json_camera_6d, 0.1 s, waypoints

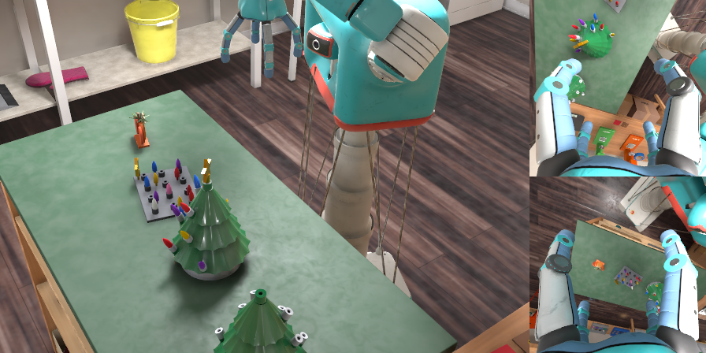R -90 -552 1480, -1 79 62, 17 61 -77, 126, tips 0 -73 123, 72 0 123, 0 72 123, -72 0 123. L -5 -219 1112, -1 79 62, -18 -61 77, 116, tips 0 64 124, 64 0 124, 0 -64 124, -64 0 124. Base. Camera 970, 1 -79 -62
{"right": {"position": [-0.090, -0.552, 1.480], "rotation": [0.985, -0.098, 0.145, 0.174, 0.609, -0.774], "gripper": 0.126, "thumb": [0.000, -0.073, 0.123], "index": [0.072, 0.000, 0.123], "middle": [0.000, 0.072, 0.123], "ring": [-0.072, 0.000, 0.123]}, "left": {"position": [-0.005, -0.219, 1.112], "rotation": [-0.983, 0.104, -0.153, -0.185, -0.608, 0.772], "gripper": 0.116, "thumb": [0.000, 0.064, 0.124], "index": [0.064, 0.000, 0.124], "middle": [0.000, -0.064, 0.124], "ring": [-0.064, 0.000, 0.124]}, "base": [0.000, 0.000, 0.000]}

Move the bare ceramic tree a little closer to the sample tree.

{"right": {"position": [-0.091, -0.553, 1.480], "rotation": [0.983, -0.104, 0.152, 0.184, 0.609, -0.772], "gripper": 0.126, "thumb": [0.000, -0.073, 0.123], "index": [0.072, 0.000, 0.123], "middle": [0.000, 0.072, 0.123], "ring": [-0.072, 0.000, 0.123]}, "left": {"position": [-0.006, -0.198, 1.102], "rotation": [-0.983, 0.105, -0.154, -0.186, -0.609, 0.771], "gripper": 0.100, "thumb": [0.000, 0.057, 0.123], "index": [0.054, 0.000, 0.124], "middle": [0.000, -0.054, 0.124], "ring": [-0.054, 0.000, 0.124]}, "base": [0.000, 0.000, 0.000]}
